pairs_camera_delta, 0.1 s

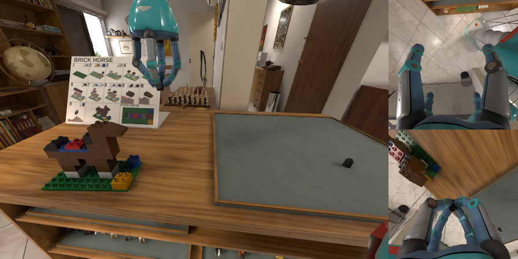R -72 -101 289, -1 88 47, 100 2 -1, 10, tips 0 -11 122, 11 0 122, 0 12 122, -12 0 122. L -398 -148 -181, 0 89 46, 82 -27 51, 126, tips 0 73 123, 73 0 123, 0 -73 123, -73 0 123. Base. Head -35 28. Camera 1094, 0 -89 -46

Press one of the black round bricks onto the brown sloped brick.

R: position x=-53 y=+6 z=-14 rotation rx=+0.1 ry=-0.2 rz=+0.2 grip=-10 thumb thumb_x=+0 thumb_y=+15 thumb_z=-9 index index_x=-22 index_y=+0 index_z=-14 middle middle_x=+0 middle_y=-22 middle_z=-14 ring ring_x=+22 ring_y=+0 ring_z=-14 | L: position x=+0 y=+1 z=+0 rotation rx=-0.1 ry=+0.0 rz=+0.0 | base forward=+0 left=+0 turn_left=+0.0 | head pan=+0.1 tilt=+0.0
